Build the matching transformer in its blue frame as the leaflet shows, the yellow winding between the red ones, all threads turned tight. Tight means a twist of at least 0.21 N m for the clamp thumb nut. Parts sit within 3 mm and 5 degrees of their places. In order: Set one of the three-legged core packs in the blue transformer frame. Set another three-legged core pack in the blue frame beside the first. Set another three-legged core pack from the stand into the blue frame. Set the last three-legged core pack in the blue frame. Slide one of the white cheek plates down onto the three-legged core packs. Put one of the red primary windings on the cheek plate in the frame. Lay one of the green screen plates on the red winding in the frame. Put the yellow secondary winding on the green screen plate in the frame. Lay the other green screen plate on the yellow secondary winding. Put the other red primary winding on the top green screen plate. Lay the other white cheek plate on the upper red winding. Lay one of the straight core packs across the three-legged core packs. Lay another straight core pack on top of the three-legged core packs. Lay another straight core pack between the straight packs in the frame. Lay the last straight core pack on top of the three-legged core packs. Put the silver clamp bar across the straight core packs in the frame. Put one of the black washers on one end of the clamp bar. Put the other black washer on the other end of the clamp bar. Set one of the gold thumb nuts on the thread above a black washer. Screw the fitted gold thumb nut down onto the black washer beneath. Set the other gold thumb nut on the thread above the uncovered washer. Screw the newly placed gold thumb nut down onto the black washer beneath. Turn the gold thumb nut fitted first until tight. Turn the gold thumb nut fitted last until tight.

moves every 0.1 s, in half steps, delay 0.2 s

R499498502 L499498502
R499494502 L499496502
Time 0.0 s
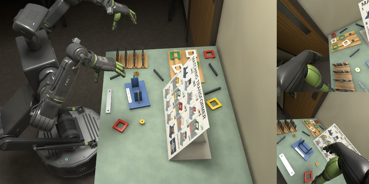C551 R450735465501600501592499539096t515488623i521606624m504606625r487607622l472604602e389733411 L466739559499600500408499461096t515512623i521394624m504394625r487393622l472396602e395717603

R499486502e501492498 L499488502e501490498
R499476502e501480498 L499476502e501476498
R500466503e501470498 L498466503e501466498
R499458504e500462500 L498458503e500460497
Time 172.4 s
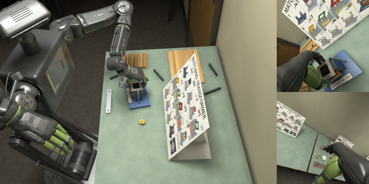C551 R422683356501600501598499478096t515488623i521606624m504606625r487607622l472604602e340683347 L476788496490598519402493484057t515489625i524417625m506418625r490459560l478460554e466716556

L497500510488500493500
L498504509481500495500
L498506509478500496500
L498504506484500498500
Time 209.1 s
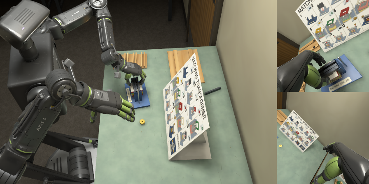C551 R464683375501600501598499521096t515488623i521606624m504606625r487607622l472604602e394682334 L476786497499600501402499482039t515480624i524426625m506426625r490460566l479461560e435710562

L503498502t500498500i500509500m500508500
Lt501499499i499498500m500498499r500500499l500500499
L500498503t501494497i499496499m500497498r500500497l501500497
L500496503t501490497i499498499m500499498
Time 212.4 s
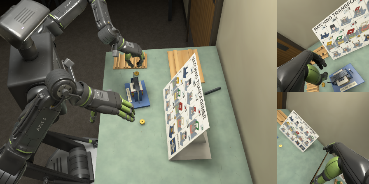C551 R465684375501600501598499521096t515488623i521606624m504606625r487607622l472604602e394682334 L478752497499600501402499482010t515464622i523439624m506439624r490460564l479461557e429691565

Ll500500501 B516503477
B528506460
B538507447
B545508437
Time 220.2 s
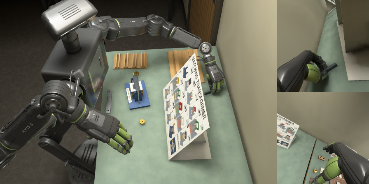C551 R464683355501600501598499479096t515488623i521606624m504606625r487607622l472604602e383683346 L577806497505599485462516591004t515463624i523444625m507444625r490460565l479461559e503739555

L499492502t501491497r500500497l501500497
L499486502i499505498
L499478502r500500497
L499470502r499500497l500500498
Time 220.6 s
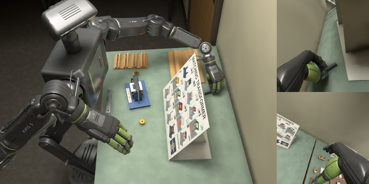C551 R464683355501600501598499479096t515488623i521606624m504606625r487607622l472604602e383683346 L577805497505599484462516591004t515463624i523444625m507444625r491460561l479461555e503738555

L499458502
L499452502
L497466500r500499498l500499498
L499486502
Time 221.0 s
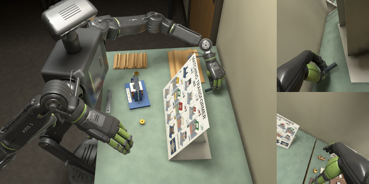C551 R464683355501600500598499479096t515488623i521606624m504606625r487607622l472604602e383683346 L577797497505599484462516591004t515463624i523444625m507444625r490460558l479461553e503734558

Le504490498
hold
Lr500498499l500499499
L494490501
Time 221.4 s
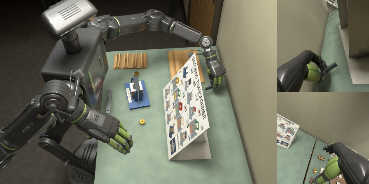C551 R464683355501600500598499479096t515488623i521606624m504606625r487607622l472604602e383683346 L577796497505599484462516591004t515463624i523444625m507444625r490459557l479460552e503732558

L487452500500496500500
L482412501500494500500
L477390500500492500500
L476390499500490500500
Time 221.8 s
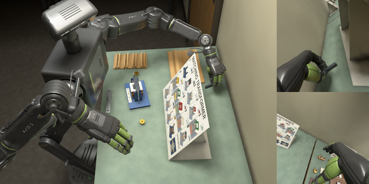C551 R464683355501600501598499479096t515488623i521606624m504606625r487607622l472604602e383683346 L576787497506599485460516590004t515463624i523444625m507444625r490458556l478459551e502727563

L476390499499488502500e484444531
L478392499499488502500e487444523
L478390499499490502500e484448518
L476392499499490502500
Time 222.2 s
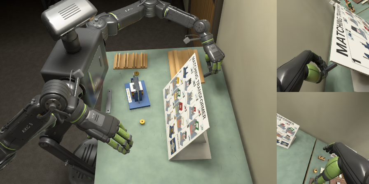C551 R464683355501600500598499479096t515488623i521606624m504606625r487607622l472604602e383683346 L571763496507599485452517586004t515463624i523444625m507444625r490458556l478459551e498716570

L474390498499490502500
L472392496502490501500
L465396490502490501500
L452404481499488502500e488458506
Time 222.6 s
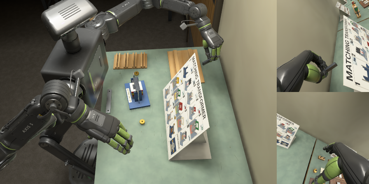C551 R464683355501600500598499479096t515488623i521606624m504606625r487607622l472604602e383683345 L566741495507599485446516582004t515463624i523444625m507444625r490458556l478459551e495706573

L436420468499488502500e484458508
L423438459499490502500
L414460451500490500500
L409478445499490502500
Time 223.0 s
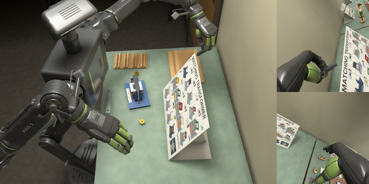C551 R464683355501600500598499479096t515488623i521606624m504606625r487607622l472604602e383683346 L554724489508599486439516578004t515463624i523444625m507444625r490458556l478459551e492698574

L407492441499488502500
L410500440499488502500i500503499r499499500
L419516438499490502500e515472474
L439534438499490502500
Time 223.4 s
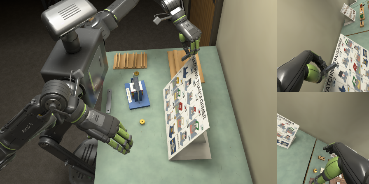C551 R464683355501600500598499479096t515488623i521606624m504606625r487607622l472604602e383683346 L535721477509599486433516572004t515463624i523444625m507444625r490457556l478459551e492694573

L486558456499490502500
L530570478498492503500
L534550496
L515518504500498500500
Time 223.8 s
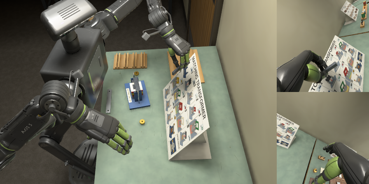C551 R464684355501600501598499479096t515488623i521606624m504606625r487607622l472604602e383683345 L530732467509599487428516567004t516463624i524444625m507444625r490457556l478459551e498693566

hold
hold
hold
hold
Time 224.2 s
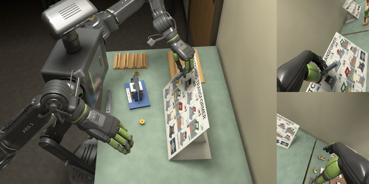C551 R464683355501600500598499479096t515488623i521606624m504606625r487607622l472604602e383683345 L532735467509599487427516567004t516463624i524444625m507444625r490457556l478459551e499695566

B497501503
B489502512
B476504525
B464506538
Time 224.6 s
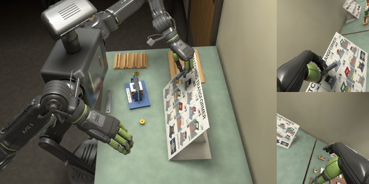C551 R465684356500600501598500480096t515488623i521606624m504606625r487607622l472604602e383683346 L532735469509599487426515566004t516463624i524444625m507444625r490457556l478459551e496695568

B453508549
B446509557
B441509561
B440509563
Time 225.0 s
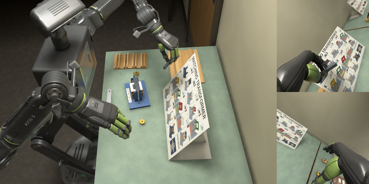C551 R461683371501600501600499494096t515488623i521606624m504606625r487607622l472604602e382683349 L511735492511599488418516555004t516463624i524444625m507444625r490457556l478459551e463695585

B442508561
B447507557
B453507550
L502498497 B462506540
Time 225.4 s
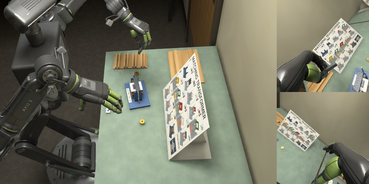C551 R453683389501600501599499512096t515488623i521606624m504606625r487607622l472604602e380682353 L482735517513599490409516539004t516463624i524444625m507444625r490457556l478459551e418695599

B474505527
B487503514
hold
hold
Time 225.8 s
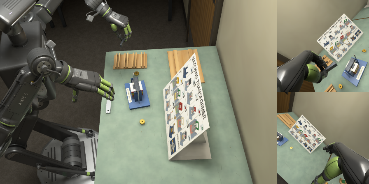C551 R448683397501600501598499521096t515488623i521606624m504606625r487607622l472604602e379682355 L464734527515599492406516531004t516463624i524444625m507444625r490457556l478459551e395695603

hold
hold
hold
hold
